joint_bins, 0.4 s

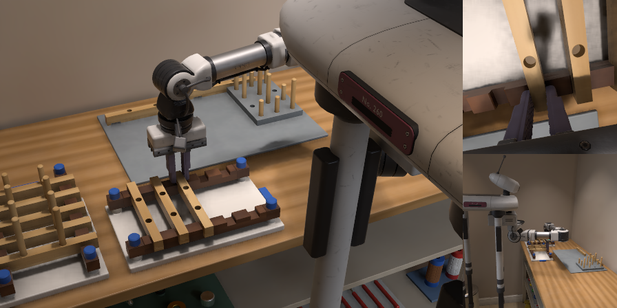R joints 24 93 -90 123 -88 88 -81, 564 245 63, 1 0 -100, 1 100 0, 17. Torso joints 655. Base. Camera -467 563 855, 76 -32 -57, -39 -92 0

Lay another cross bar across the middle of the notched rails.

128 128 128 128 128 128 128 77 128 128 128 128
